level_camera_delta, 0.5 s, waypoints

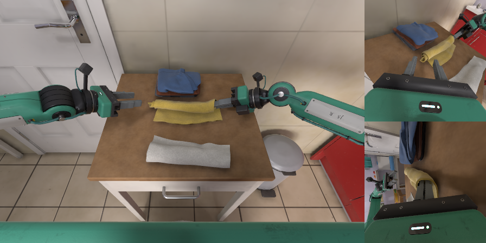R 120 468 438, -84 48 24, 53 82 21, 2. L -159 420 419, 75 43 50, 59 -11 -80, 44. Base. Head 0 52. Camera 1299, 0 79 61, 100 0 0

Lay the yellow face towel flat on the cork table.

R500500500500500500498 L498493500480494484500 B500500500 E500500
